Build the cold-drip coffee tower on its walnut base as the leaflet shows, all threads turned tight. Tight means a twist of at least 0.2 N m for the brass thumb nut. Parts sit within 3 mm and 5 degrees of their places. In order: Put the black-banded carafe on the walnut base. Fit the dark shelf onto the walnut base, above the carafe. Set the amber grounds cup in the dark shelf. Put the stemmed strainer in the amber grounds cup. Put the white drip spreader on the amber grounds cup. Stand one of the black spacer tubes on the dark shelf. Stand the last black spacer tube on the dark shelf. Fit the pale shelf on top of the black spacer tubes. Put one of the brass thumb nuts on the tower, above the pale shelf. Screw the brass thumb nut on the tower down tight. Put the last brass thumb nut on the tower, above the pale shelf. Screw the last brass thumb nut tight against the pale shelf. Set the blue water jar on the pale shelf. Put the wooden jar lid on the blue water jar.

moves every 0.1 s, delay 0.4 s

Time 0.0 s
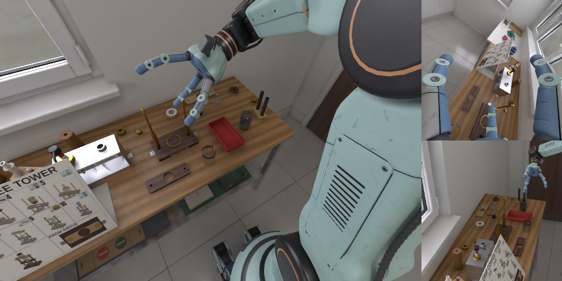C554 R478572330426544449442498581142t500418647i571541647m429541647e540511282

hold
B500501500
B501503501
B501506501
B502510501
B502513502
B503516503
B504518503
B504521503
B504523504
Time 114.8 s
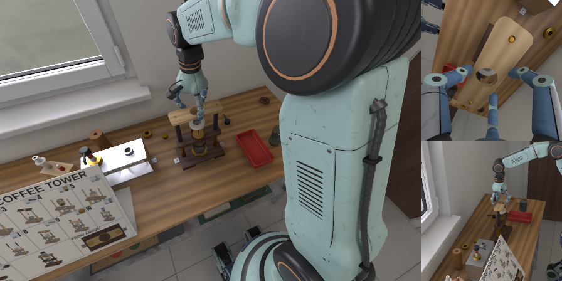C554 R487614363501600499460502592068t500453647i533523645m468523646e527519293

Rt500509499i497495500m504495499
Rt500503500i499498500m501498500
Rt500499500i501501500m499500500
Rt500497500i503501500m497501500
Rt500495500i505502500m495502500
R500500500t500491500i512505500m486505500
Rt500494500i510503501m488504501
Rt500499500m492502501
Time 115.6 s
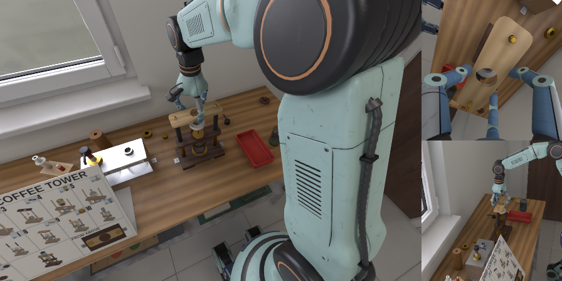C554 R487614363501600499460502592070t500452647i533523646m468523646e527519293

Rt500503500m497500500
hold
hold
hold
R499490501502499501500
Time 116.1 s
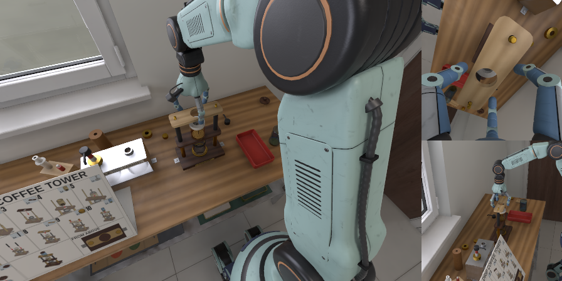C554 R487615363501600499460502592091t500445647i545527646m455527647e527519293

R497479503504498502500t500506500i495496500m505496500
R493474506509496506500t500512500i490493500m510493500
R488475510514494508500t500512500i490493500m510494500
R480481516515493508500t500512500i490494500m510494500
R473490521512492506500t500512500i490494500m510494500
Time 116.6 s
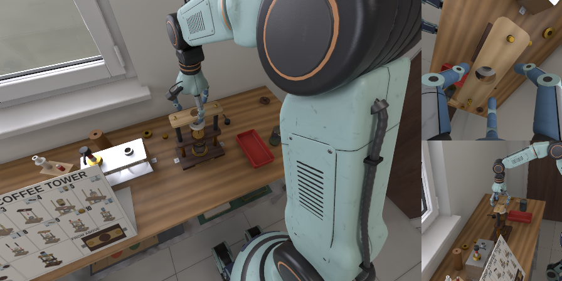C554 R487610364500600502459498591088t500448647i544526647m455526646e528517291

R466500527507492503500t500511500i490494500m510494500
R461509530503492500500t500503499i496498499m504498499
R462522526499492498500t500506498i492495498m508495498
R466533519497493497500t500502500i498499500m502499500
R471544513496494497500t500505499i495497499m505497499
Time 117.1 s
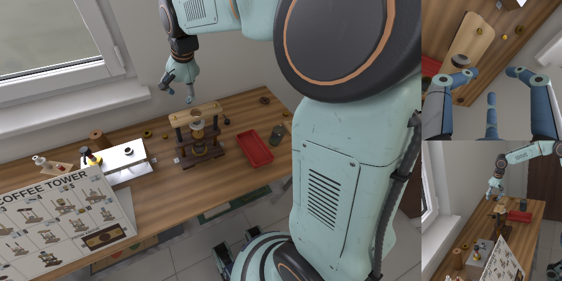C554 R476602373487597522450475583055t500466647i531518647m469518647e530515287

R474554508495495496500t500500501i501501501m500500501
R478560504495496496500t500501500i497498500m503499500
R481561501495497496500t500498501i502501501m499501501
R485559499495497496500
R487558498494497496500
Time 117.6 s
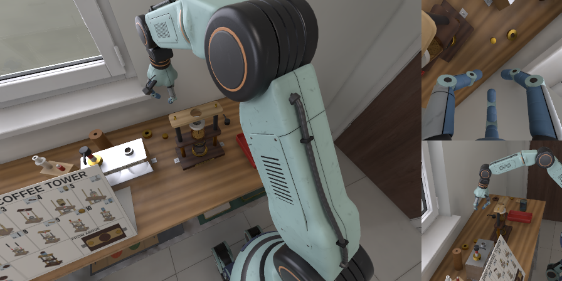C554 R457622384490599514438483576039t500473646i523513646m476513646e512534307

R489549498495498497500
R491541498497498498500
R493534498498499498500
R494530499498499498500
R496526500498499499500
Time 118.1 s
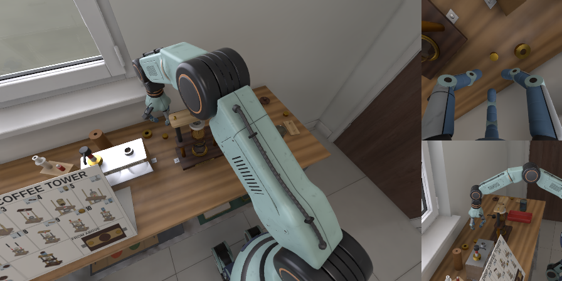C554 R449652383497600504433496574042t500471647i525514646m476514646e502552317

R498520500
R500511500
hold
hold
hold
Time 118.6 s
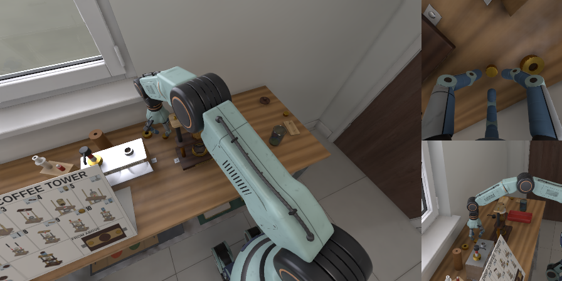C554 R446669382501600499431501573042t500471647i525514647m475514646e496567321

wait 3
R500507499
R500514499t500505500i496498500m504498500
R500516499t500503499i496498499m504498499
R501513500t500504500i496498500m503498500
R501508500t500503499i497498499m503498499
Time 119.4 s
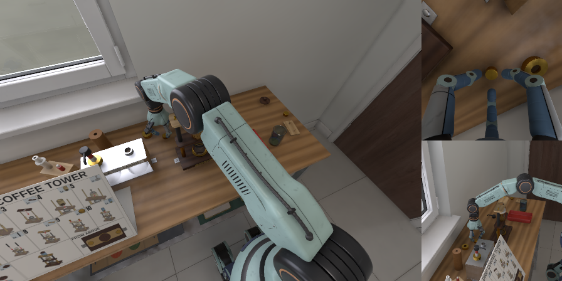C554 R446670382500600499431501573042t500471647i525514647m475514646e496569322

Rt500501501i499499501m501499501
Rt500502499i497498499m504498499
Rt500503501i497498501m503498501
Rt500504500i496498500m504498500
Rt500504501m503498501
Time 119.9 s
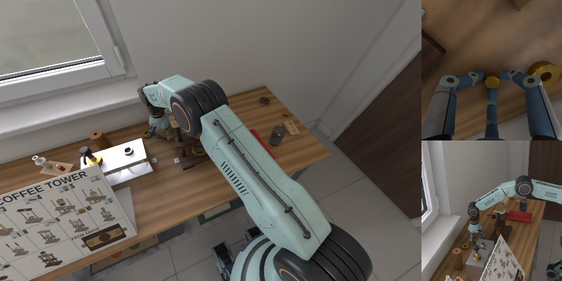C554 R446677382500600499431501573032t500476646i521512646m480512646e495573323

Rt500505500i495498500m502499500
Rt500505500i499500500m500500499
Rt500502499i496498498m504498498
Rt500505497i493495496m509495496
Rt500507496i488493494m513492494
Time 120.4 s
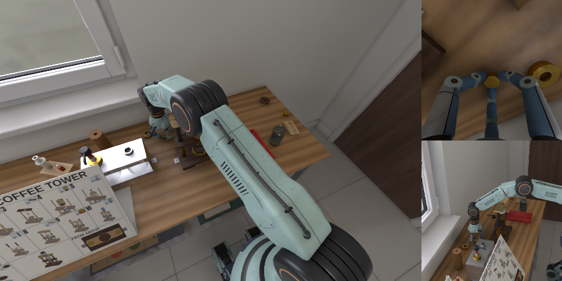C554 R446677382500600499431501573024t500481647i518510647m483510647e495572323

Rt500508496
Rm511494495
hold
hold
R500489499
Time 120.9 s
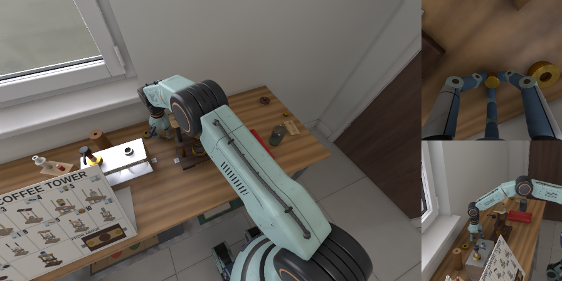C554 R446677382500600499431501573021t500482646i517509646m484509646e495572323

R501476499500498500500
R503463498500495500500
R506455496500493500500
R507445494500490500500
R509439492499487499500
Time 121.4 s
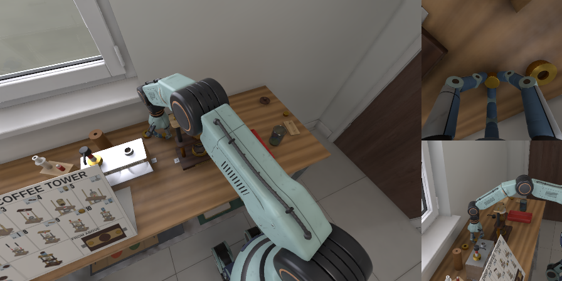C554 R446674381500600499431501572021t500482646i517509646m484509646e495571322

R510436490499485499500
R512436489500484500500
R514437485500483500500
R517439482499481499500
R520441477499478499500
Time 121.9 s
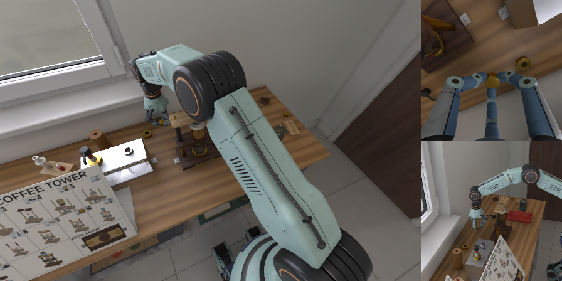C554 R450642378500600500417501556021t500482646i517509646m484509646e502549315

R522445474499476499500
R522456473499475499500
R520469475499473499500
R518484477499472499500
R515495480499473500500
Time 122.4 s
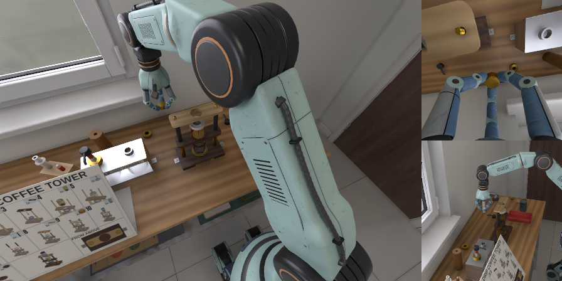C554 R459612369500600500403500526021t500482646i517509646m484509646e511532304

R512501484500478500500
R509504488500483500500
R506507492499488499500
R504509495499492499500
R502506497
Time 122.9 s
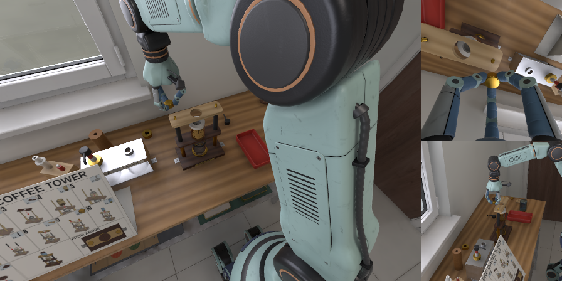C554 R468601357501600500403501476021t500482646i517509646m484509646e522519291

R500502499500499500500
hold
hold
Ri488494494m512495495
hold
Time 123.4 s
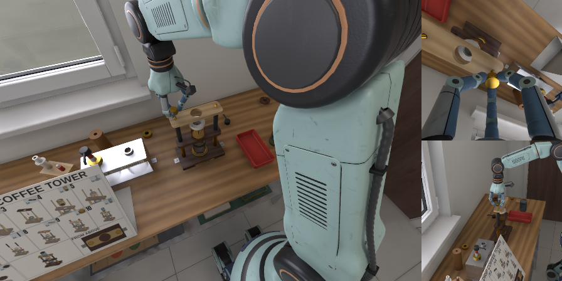C554 R471604353502600499408501461021t500482646i517509646m484509646e524517288

hold
R500501500
R500502500500500501500
R500504500
R501504500
R500505500
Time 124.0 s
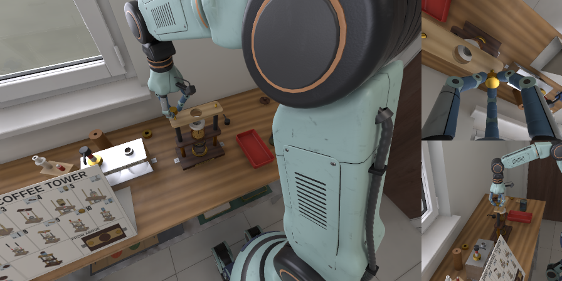C554 R471604353502600499408501460021t500482646i517509646m484510646e524517289

R500505500
R500505500
R500505500
R500505500
R500505500
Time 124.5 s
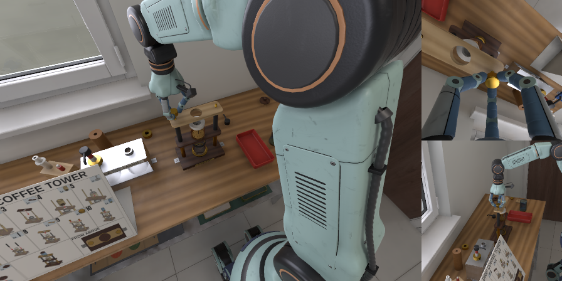C554 R471606353501600499408500460021t500482646i517509646m484510646e524517289

R500505500
R500505500
R500504500
R500504500t500507497i487495494
R500503500
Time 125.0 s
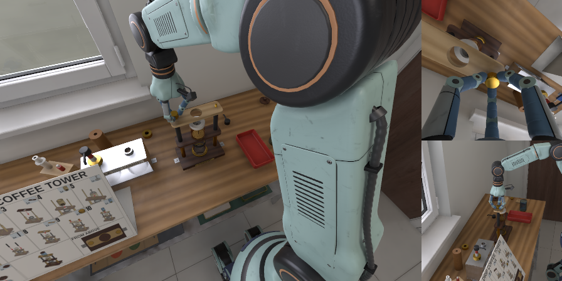C554 R471609353501600499408500460021t500482646i517509646m484510646e523518290

R500500500
hold
hold
hold
hold
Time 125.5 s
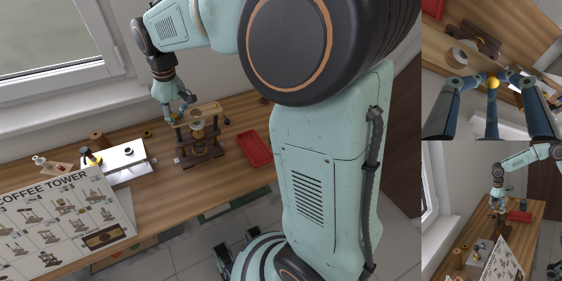C554 R471611353501600499408500460021t500482646i517509646m485509646e523518290

hold
R500500500500524500500t500509496i485494492m513493493
R500500500500547500500t500513494i480491489m517490490
R500500500500555500500m518490490
R500500500500556500500i479491489m518490490
R500500500500556500500
R500500500500556500500
R500500500500556500500
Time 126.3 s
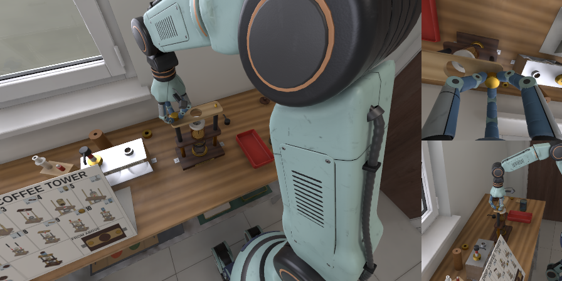C554 R471611353500600499400500504020t500482646i516509646m485509646e523518290

R500500500500556500500
R500500500501556500500
R500500500501556500500
R500500500500555501500
R499500500500556501500
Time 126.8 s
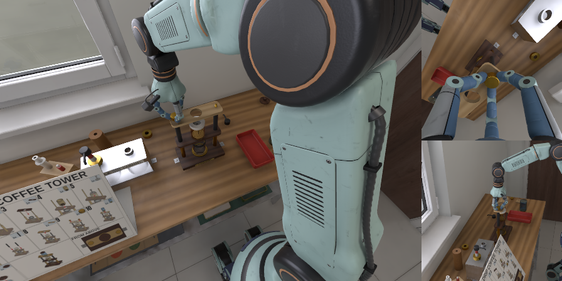C554 R471611353500600499464501593020t500482646i516509646m485509646e523518290

R499500500500556500500
R499500500501556500500
R499500500501555500500
R499500500500556501500
R499500501500556501500
